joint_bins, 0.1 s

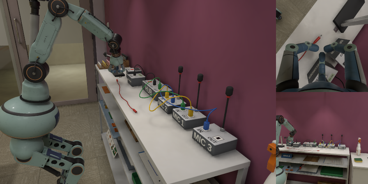R joints 4 9 108 39 53 -44, 453 89 77, 13 48 -87, 95 19 25, 14, tips 0 -18 131, 12 7 130, -12 7 130. Torso joints 156. Base. Camera 175 -1228 424, 29 89 -35, 95 -31 0

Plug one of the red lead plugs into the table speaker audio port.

128 129 128 129 127 127 40 128 128 128 128 128 128 128 128 128 128 128 128 128
